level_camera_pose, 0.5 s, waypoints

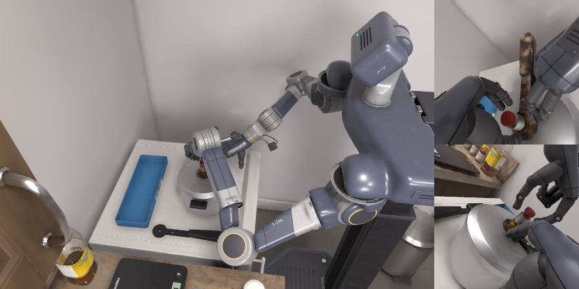R 20 908 840, -26 96 -10, -90 -28 -34, 96, tips 15 -12 123, 24 105 124, 6 106 125, -10 40 66, -21 39 60. L -68 847 808, 0 100 0, 35 0 -93, 43, tips 15 -18 124, 24 -76 126, 6 -76 125, -10 -40 66, -21 -39 60. Base. Camera 1894, -1 68 73, 100 2 0
R505727460474596490410472466096t500500500i500500500m500500500r500500500l500500500 L483712452500600500535500407043t500500500i500500500m500500500r500500500l500500500 B500500500

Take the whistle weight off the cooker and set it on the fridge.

R506732460474596490410472466093m501498501 L483715452500600500535500406027t500493500i500510500m500509500
